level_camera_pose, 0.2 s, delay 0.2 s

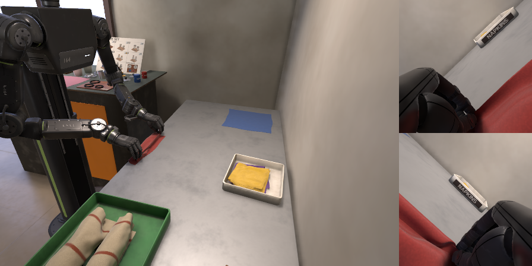R -253 558 817, 43 90 -9, 88 -44 -18, 0, tips 13 33 103, 14 46 105, 3 43 105, -11 38 102, -23 40 92. L -197 559 1029, 42 90 -14, -85 44 28, 0, tips 14 -38 102, 16 -48 105, 3 -46 104, -11 -42 102, -23 -44 92. Base. Camera 1383, 1 48 88, 100 -3 0
R437640454543590491588456482000t500500500i500500500m500500500r500500500l500500500 L451640507542590486415544528000t500500500i500500500m500500500r500500500l500500500 B500500500

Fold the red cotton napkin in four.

Rt502518492i502486494m501495497r500501500l500501500 Lt502484492i500513495m500503498
